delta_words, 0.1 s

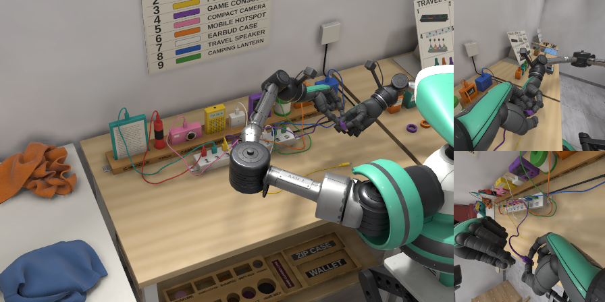R 342 1166 1373, -52 1 -85, -57 75 35, 2, tips 18 34 106, 20 57 108, 7 45 63, -10 43 56, -22 42 51. L 321 1118 1378, 63 68 -37, -51 1 -86, 11, tips 16 -28 125, 15 -65 126, 6 -43 74, -10 -40 66, -21 -39 60. Base. Camera 1324, 0 67 74, 100 -1 0

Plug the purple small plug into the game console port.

R right 0 close 2t501509496i501491495m500500501r500500500l501499500 L right 10 down 9 away 8 tipleft 1 open 1t500500500i500500500m500500501l500500500
